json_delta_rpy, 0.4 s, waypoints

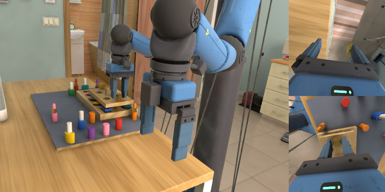R 364 -81 108, 1 1 -100, 100 -1 1, 34. L 505 385 185, 0 0 -100, 0 100 0, 94. Base. Camera 761 705 409, -52 -79 -32, -85 53 7

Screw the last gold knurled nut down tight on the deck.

{"right": {"position": {"x": 0.3, "y": -0.1, "z": 0.0}, "rotation": {"roll": -0.2, "pitch": 0.2, "yaw": 51.1}}, "left": {"position": {"x": 0.0, "y": -0.1, "z": 0.7}, "rotation": {"roll": 0.0, "pitch": 0.1, "yaw": 0.0}}, "base": {"forward": 0.0, "left": 0.1, "turn_left": 0.0}}
